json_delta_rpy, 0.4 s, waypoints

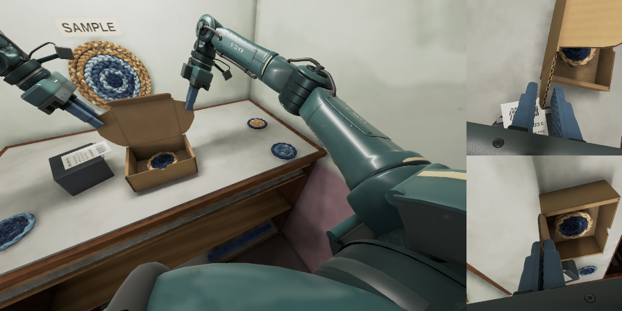R 612 -124 176, -1 46 -89, -100 -1 0, 2. L 615 127 180, 0 -45 -89, -100 2 -1, 18. Base. Camera 105 -37 395, 67 -33 -66, -44 -90 0

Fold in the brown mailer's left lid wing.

{"right": {"position": {"x": 0.0, "y": -0.4, "z": 0.7}, "rotation": {"roll": 0.3, "pitch": 0.2, "yaw": -0.4}, "grip": 0.04}, "left": {"position": {"x": -0.2, "y": -1.2, "z": -2.2}, "rotation": {"roll": 0.0, "pitch": 0.6, "yaw": 0.6}}, "base": {"forward": 0.1, "left": 0.0, "turn_left": 0.0}}
